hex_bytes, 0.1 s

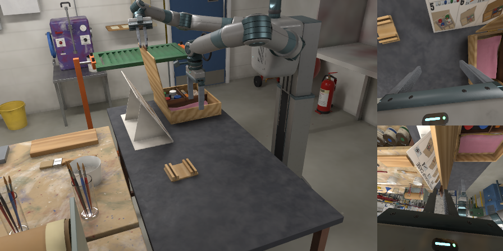R -256 390 1664, 15 63 -76, 99 -3 17, 21. L 12 602 1369, 0 100 0, -34 0 94, 127. Base. Camera 791, -2 47 88, 100 4 0

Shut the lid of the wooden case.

7FD801810800800800D5C800800800800800800029800800800
